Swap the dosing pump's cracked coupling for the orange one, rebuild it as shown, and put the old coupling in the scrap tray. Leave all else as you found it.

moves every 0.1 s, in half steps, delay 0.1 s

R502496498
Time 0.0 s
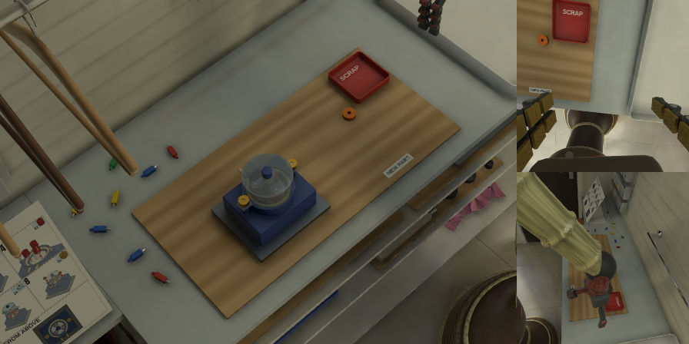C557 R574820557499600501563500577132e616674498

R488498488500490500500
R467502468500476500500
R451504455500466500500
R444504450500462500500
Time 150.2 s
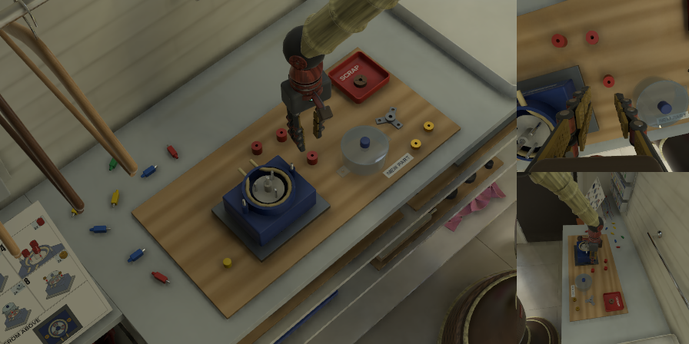C557 R499859505500600500587501549034e564709482

R507554505500488502500
R504524499500494502500
R504504499
R504496499
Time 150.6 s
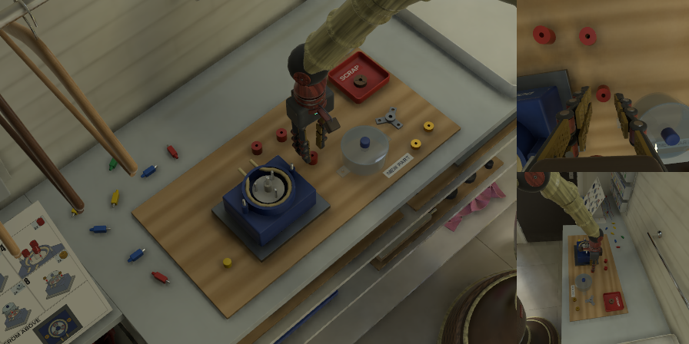C557 R501872507500600500582500558034e560718485

hold
hold
hold
R502508502
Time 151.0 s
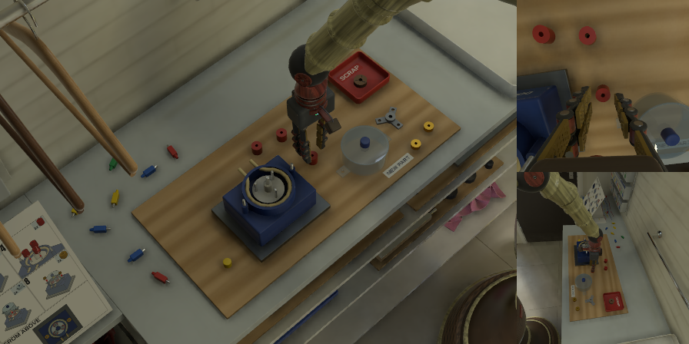C557 R501872507500600500582500558034e560718485

R504522501
R504528499
R502524500
R502514500
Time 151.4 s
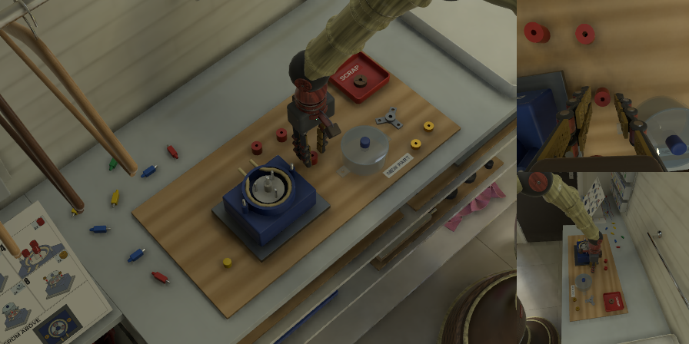C557 R501877507500600500582500558034e559721485

hold
hold
hold
R502496500500500500483
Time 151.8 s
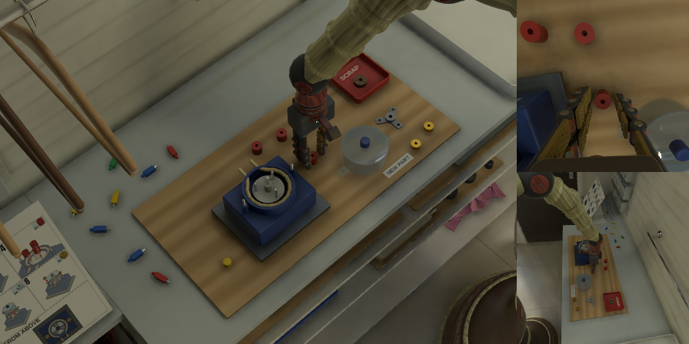C557 R501878507500600500582500558034e558723486

hold
hold
hold
hold
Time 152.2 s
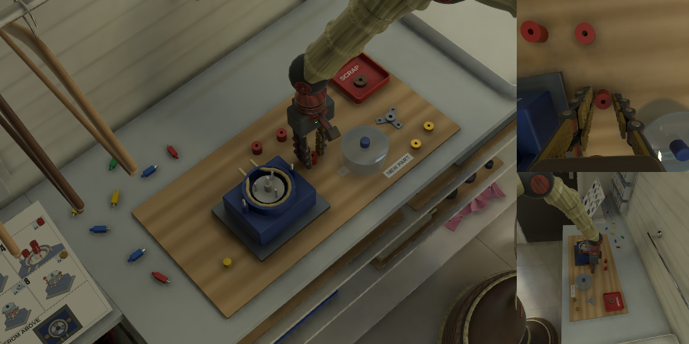C557 R501878507500600500582500558026e558723486

hold
hold
R502496502500500500492
hold
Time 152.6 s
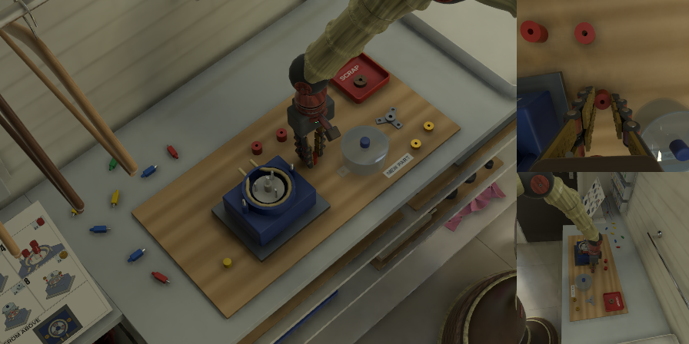C557 R501878507500600500582500558022e558723486

hold
hold
hold
hold
R502468500500500500504
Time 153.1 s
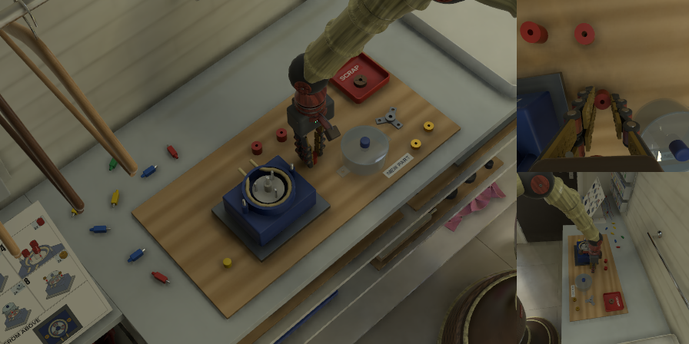C557 R501878507500600500582500558022e558723486

R502438498500498500500
R499410494500496502500
R498402488500496500500
R491398479500496498500
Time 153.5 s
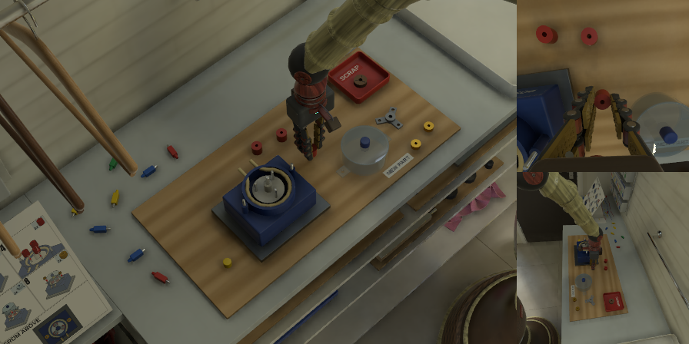C557 R501868507499600500581501559022e562715484

R485402468500496498500
R477408455500496498500
R471418444500496500500
R465434430500496500500
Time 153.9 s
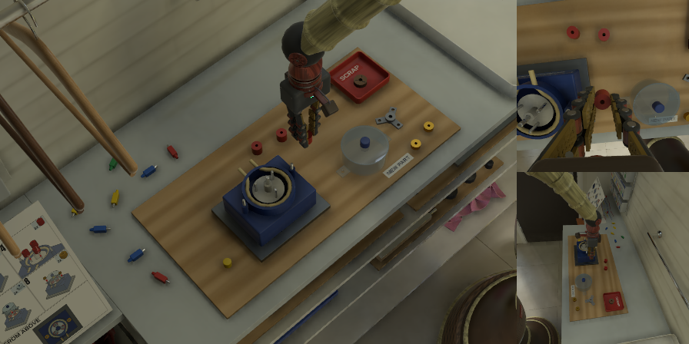C557 R497847500499600501579500561022e567702478

R460448421498494500500
R457468415
R459490413500496500500
R462516421500496500500
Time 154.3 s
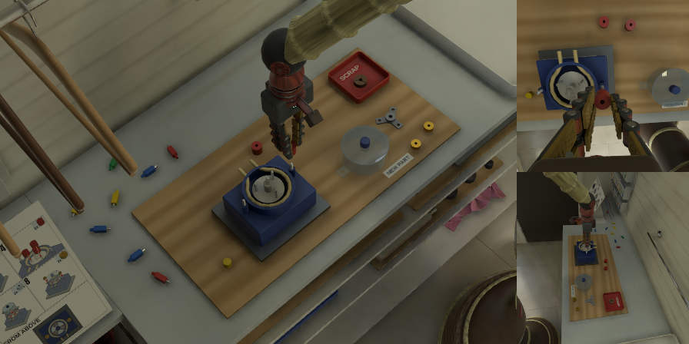C557 R489837484500600500577500564022e567698468

R470532436498496500500
R485542464
R496538488
R504522501
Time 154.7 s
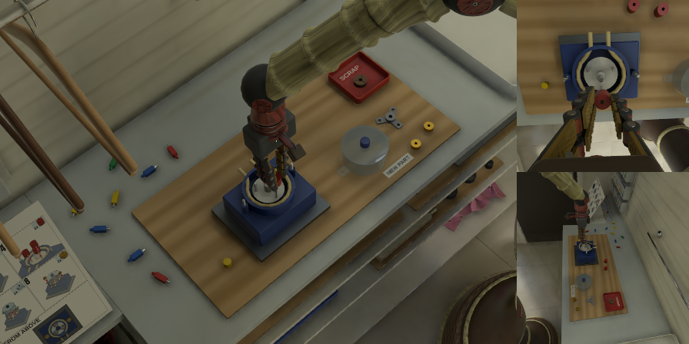C557 R481843470500600501575499566022e561704461

hold
hold
hold
R502498500
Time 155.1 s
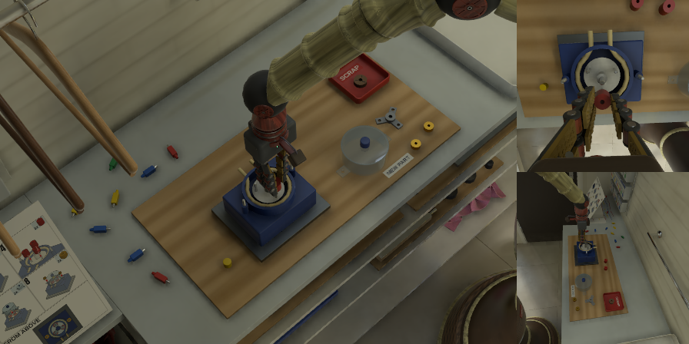C557 R482846470500600500575500566022e560706461

R502502502
R504504501
R506506501
R504506501
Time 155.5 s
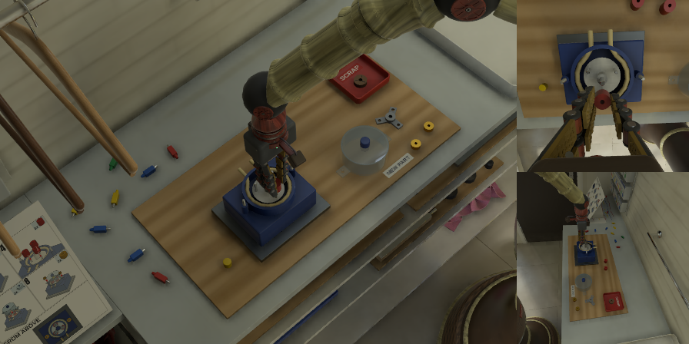C557 R481847470500600500575500566022e559707462

R504506499
R502506500
R504506499
R504506501
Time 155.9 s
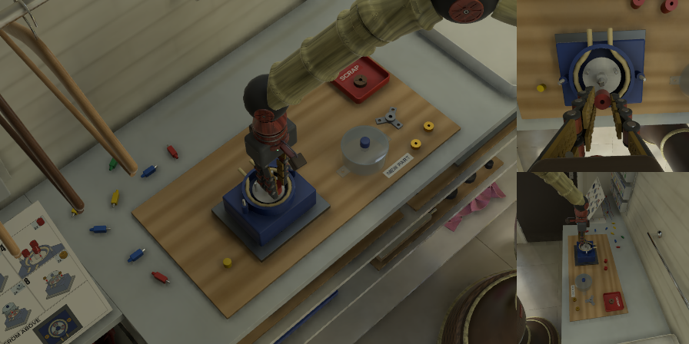C557 R482849470500600500575500566022e559708462

R502506502
R502506500
R502506500
R502506500
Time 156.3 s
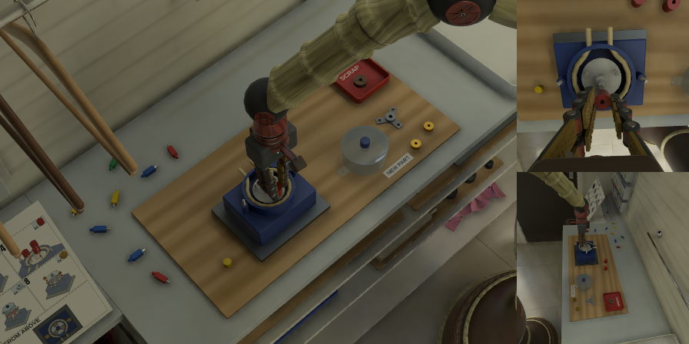C557 R482852470500600500575500566022e558709462

R504506499
R504506499
R504506501
R502506502
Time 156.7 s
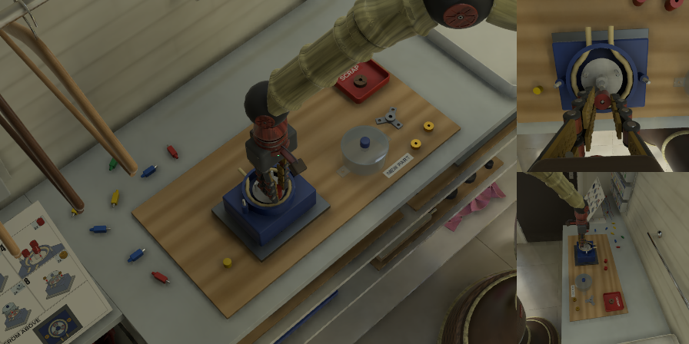C557 R482854470500600500575500566022e557711462

R502506500
R504506499
hold
R504496499
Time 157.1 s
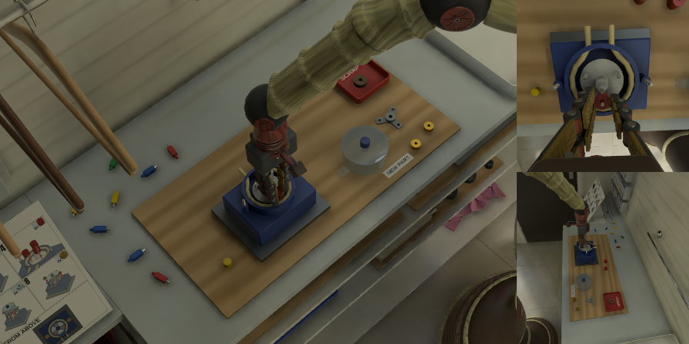C557 R482856470500600500575500566022e556712462

hold
hold
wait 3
R502496502500500500512
hold
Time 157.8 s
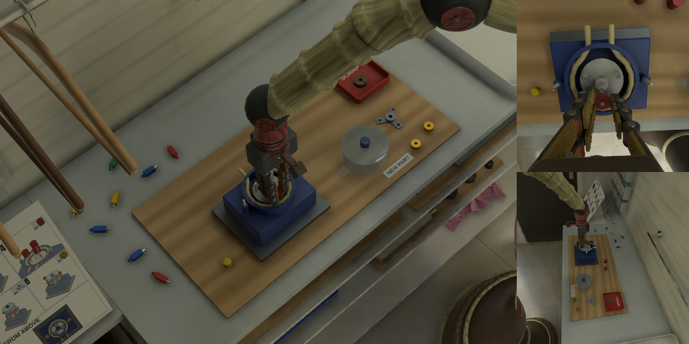C557 R482856470500600500575500566022e556712462

hold
hold
hold
hold
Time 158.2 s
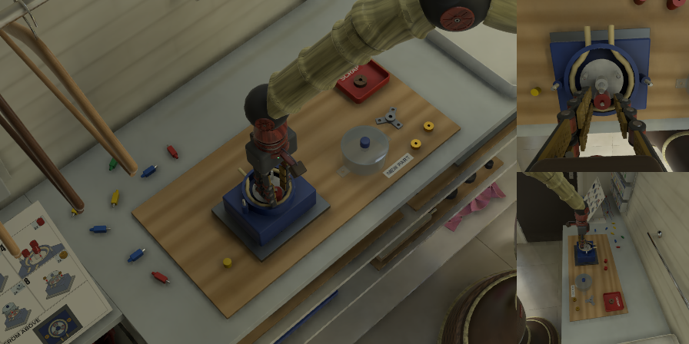C557 R482856470500600500575500566034e556712462

hold
hold
R504470499
R503442504500498500500
R495428521500494502500
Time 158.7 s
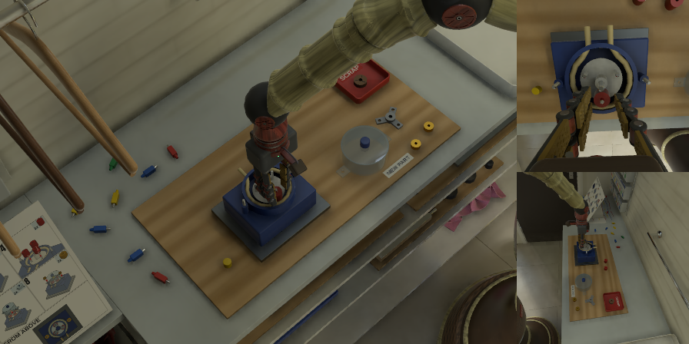C557 R482852470500600500575500566034e557711462

R492438544500488500500
R484462569500482498500
R476488586500478500500
R474510595500476500500
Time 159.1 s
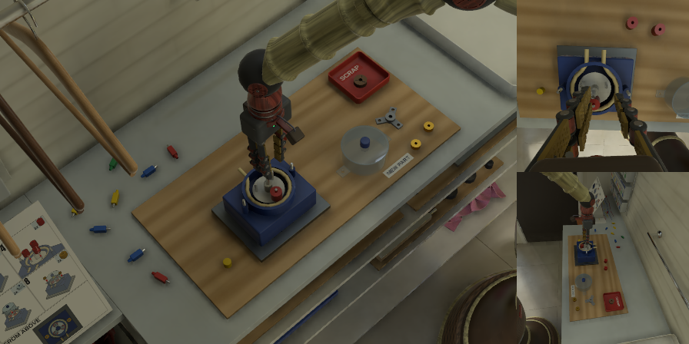C557 R479842481500600500568500573034e560705466

R476518595500476500500
R479528588500478500500
R480538584502478502500
R483554575502476502500
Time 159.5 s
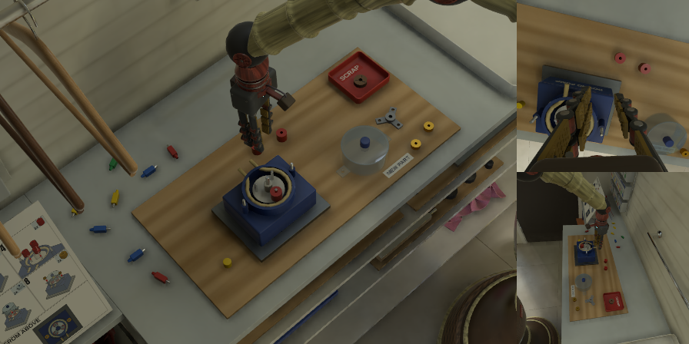C557 R473847501500600499555500584034e556714477

R485566565500476502500
R489574548500478502500
R495576531502480502500
R500566516502484502500
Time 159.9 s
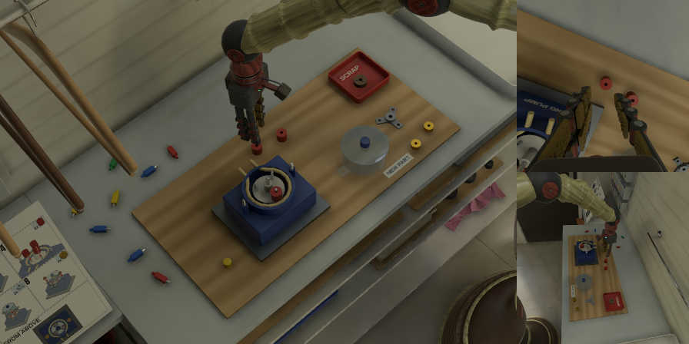C557 R470862514501600499540500592034e551729485

R501546506502488502500
R502522500500492502500
hold
R504496499500500502500
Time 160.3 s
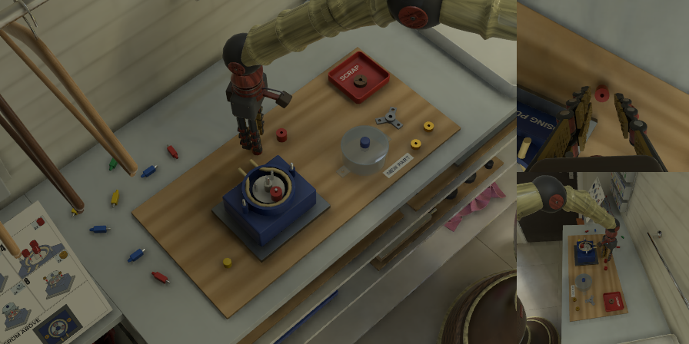C557 R469871515500600500532500595034e549738487

hold
R502500500
R502510498
R502522498
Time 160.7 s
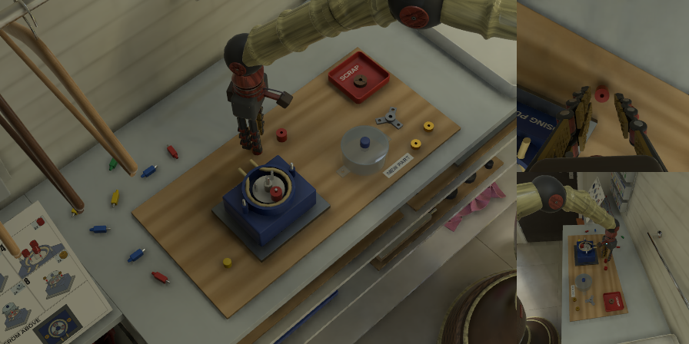C557 R469872515500600500532500595034e549738487

R504526499
R504524499
R504512499
R502502500
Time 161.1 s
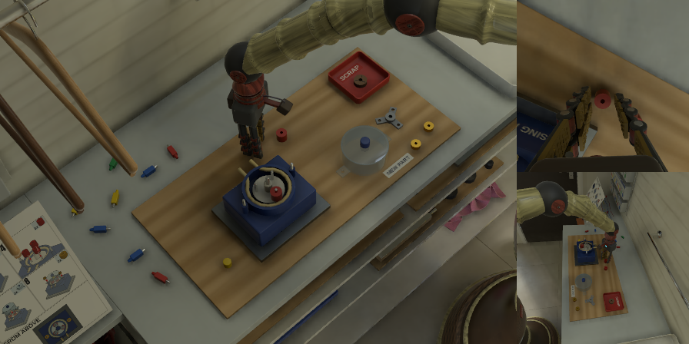C557 R469878515500600500532500595034e548743487

hold
hold
R504496501500500500483
hold
hold
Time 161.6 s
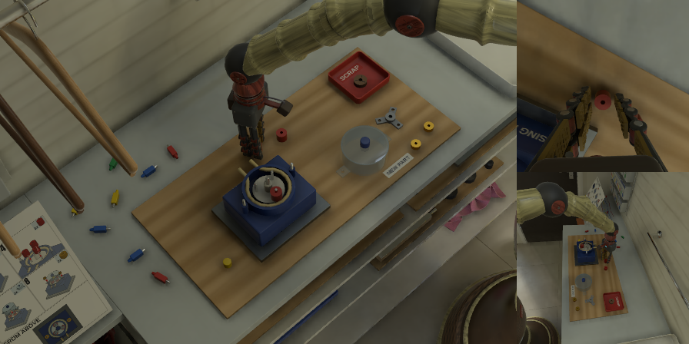C557 R469878515500600500532500595034e548743487

hold
hold
hold
hold
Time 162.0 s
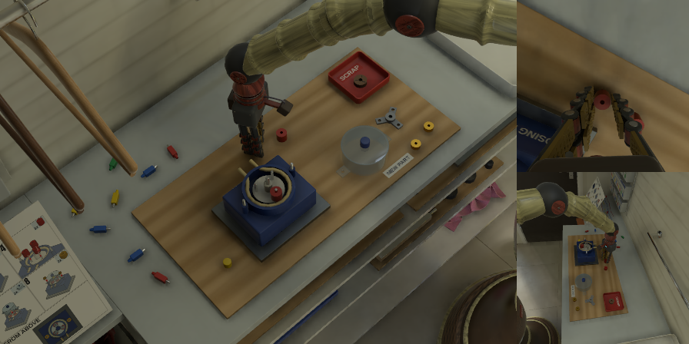C557 R469878515500600500532500595023e548743487

hold
R502494500500500502492
hold
hold
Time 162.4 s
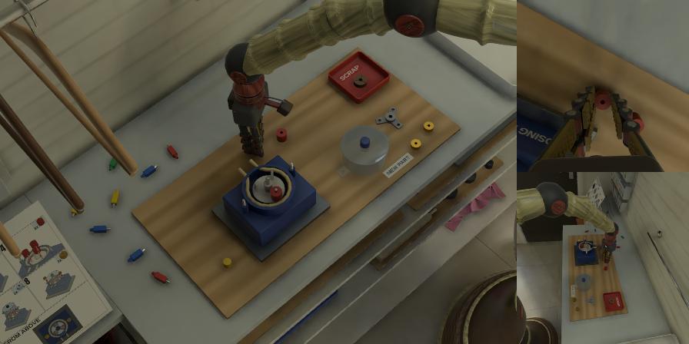C557 R469878515500600500532500595022e548743487

hold
hold
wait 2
R504496499
hold
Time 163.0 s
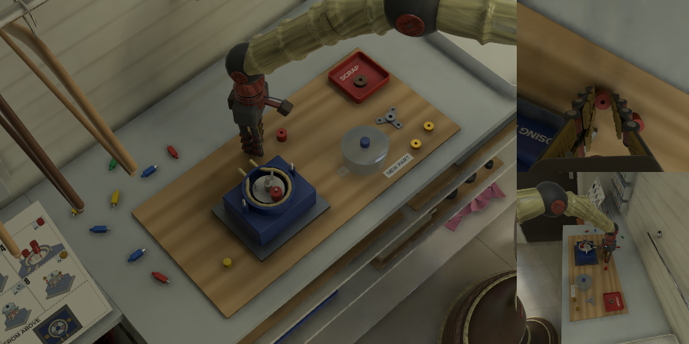C557 R469878515499600500532500595022e548743487

hold
R504496499
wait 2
R504494499
R504490499
R504464499500496500500
R503436495500490500500
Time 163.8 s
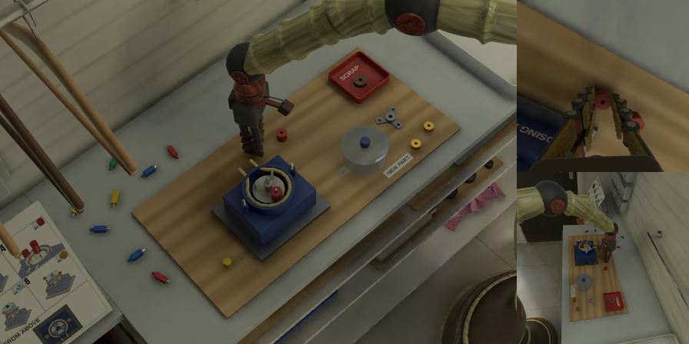C557 R469877515499600500532500595022e548742487

R504408485500484500500
R504396473500478498500
R504396457500474498500
R506404443500474498500
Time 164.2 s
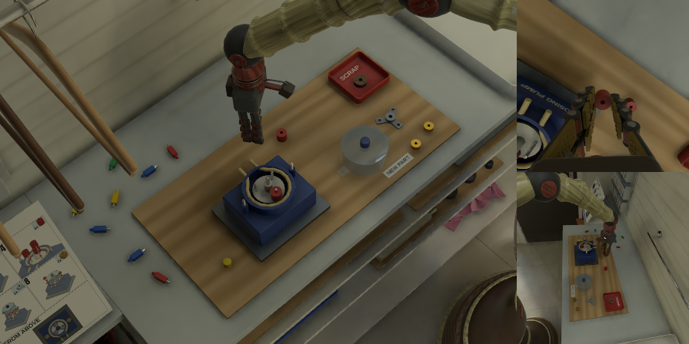C557 R470858511499600501519500598022e551729484

R505418426500474498500
R506428416500474498500
R508446404500474498500
R507460398498474500500
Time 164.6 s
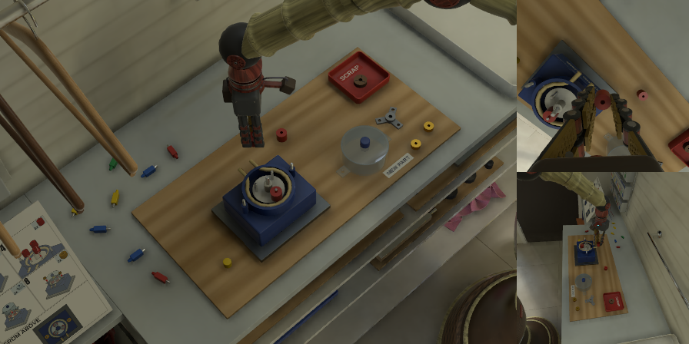C557 R470842494499600501500499600022e555714475

R507486400498474500500
R507508414498476498500
R506530447498486498500
R503538481498494500500
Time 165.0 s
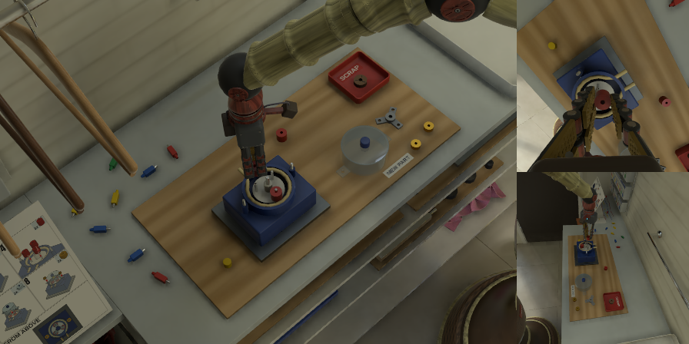C557 R471841475500600501482499598022e556710464

R504524499
R502504502
hold
hold
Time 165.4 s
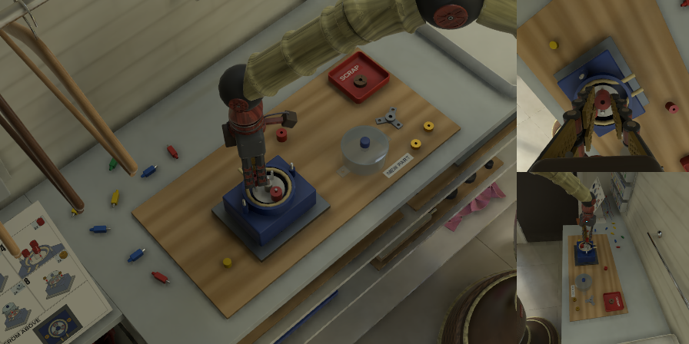C557 R471846474500600500481500598022e555712463

hold
R502500500
R502504500
R504506499
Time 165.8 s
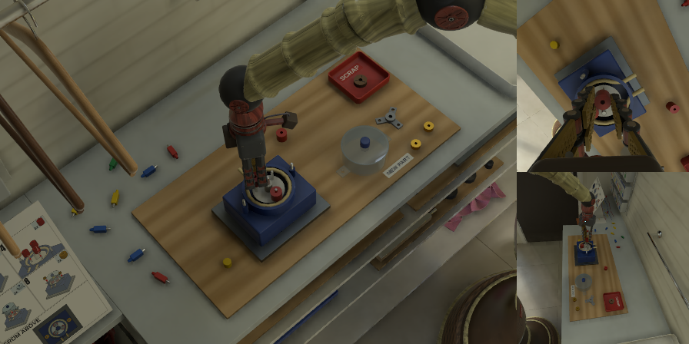C557 R471847473500600500481500598022e555713463

R504506499
R504506499
R502506500
R502508500
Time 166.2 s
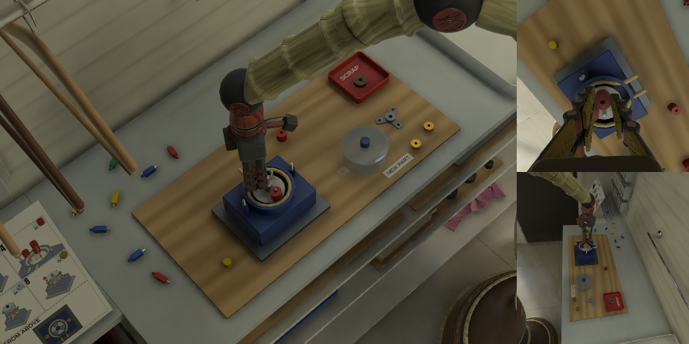C557 R471848473500600500481500598022e554714463

R502496500
hold
hold
R504496501
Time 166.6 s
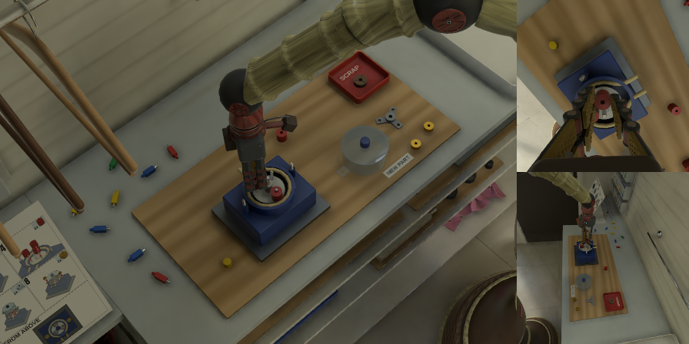C557 R471849473500600500481500598022e554714463

hold
hold
hold
R504494499
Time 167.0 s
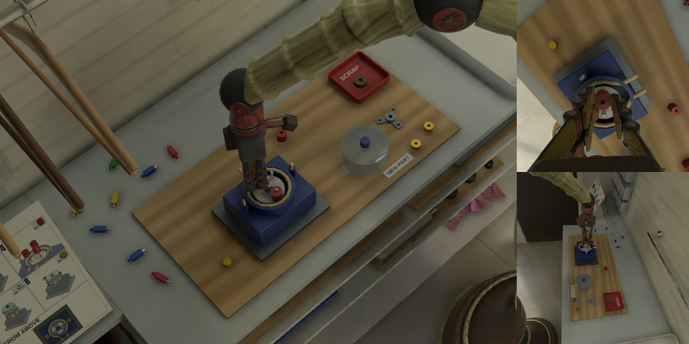C557 R471848473500600500481500598022e554714463

R502492502
R502496502
R504502501
R504506499
